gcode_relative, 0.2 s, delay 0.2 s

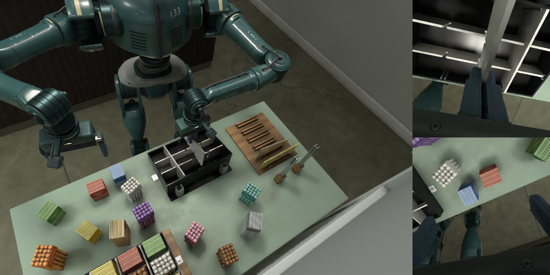R 467 -289 324, 0 0 -100, 0 -100 0, 110. L 402 49 177, 1 1 -100, 20 -98 0, 3. Base. Camera 865 -137 957, -49 26 -83, 32 94 10

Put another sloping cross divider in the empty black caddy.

T2 G91 G1 X-0.1 Y-0.4 Z0.0 A0.0 B0.0 C0.0 S0.1
